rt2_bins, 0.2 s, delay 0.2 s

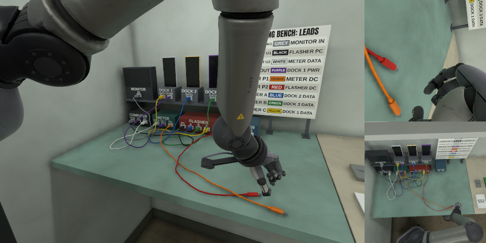R 65 -550 53, -31 -31 -90, 71 -71 0, 12, tips 14 22 90, 14 57 91, 5 37 62, -8 34 55. Base. Camera -288 -298 362, 94 -14 -33, -16 -99 -5

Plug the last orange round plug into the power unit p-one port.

0 128 128 128 128 127 127 215 128 128 128 128 128 128 128 128 128 128 128 128 128 128 128
